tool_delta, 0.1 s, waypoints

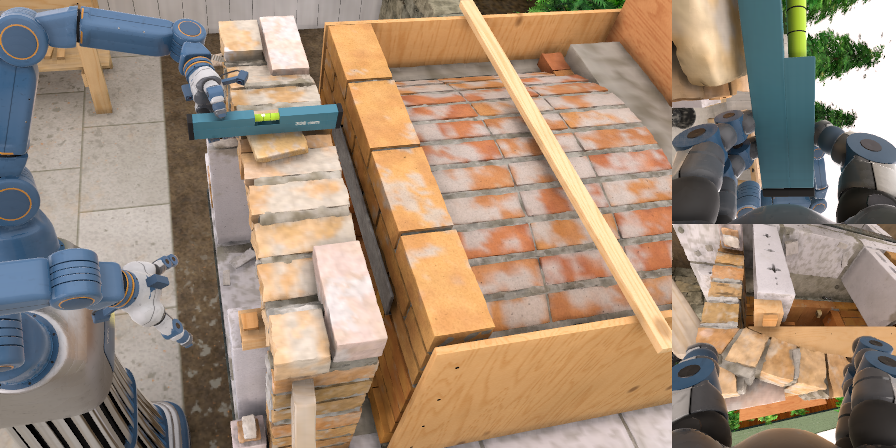R -198 931 546, 47 81 35, -37 -18 91, 115, tips 0 -72 115, 15 71 117, -15 71 118. L -150 824 884, 40 14 -90, 5 -99 -13, 43, tips 0 34 115, 15 -32 117, -15 -32 117. Camera 1513, 7 78 62, 100 -9 0

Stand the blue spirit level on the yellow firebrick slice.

R499500500500499500500i500500500m500500500 L501493501501499501485t500479490i502520491m502518493
